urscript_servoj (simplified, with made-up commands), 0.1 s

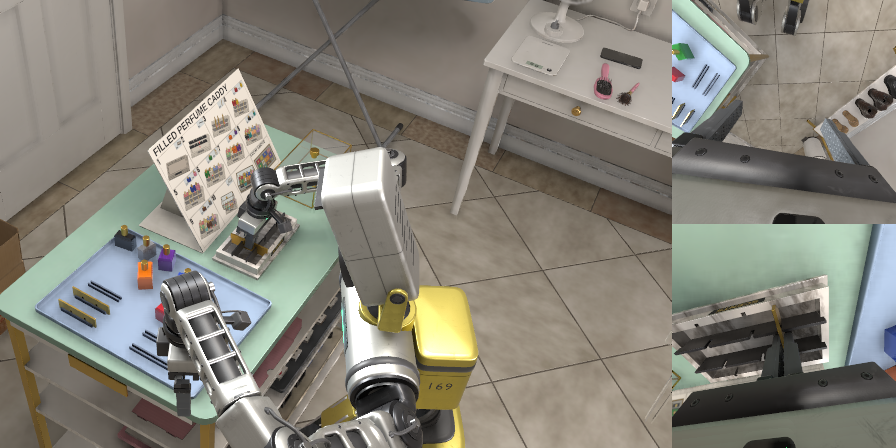R joints 114 110 -124 118 -107 78 -140, 286 -483 806, 12 -6 -99, 47 88 0, 3. L joints 134 36 -103 100 -53 98 -117, 380 136 1107, 0 0 -100, 0 100 0, 110. Torso joints 338. Base. Camera 297 901 2207, -11 -72 -69, -99 4 12
right: servoj([1.9825, 1.9160, -2.1569, 2.0650, -1.8718, 1.3590, -2.4372])
right: rq_move(248)
left: servoj([2.3410, 0.6226, -1.7961, 1.7387, -0.9239, 1.7084, -2.0505])
left: rq_move(0)
set_torso([0.338])
set_base([0.000, 0.000, 0.0000])

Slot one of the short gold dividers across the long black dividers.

right: servoj([1.9742, 1.9112, -2.1696, 2.0598, -1.8780, 1.3386, -2.4334])
right: rq_move(254)
set_base([0.000, 0.000, 0.0001])
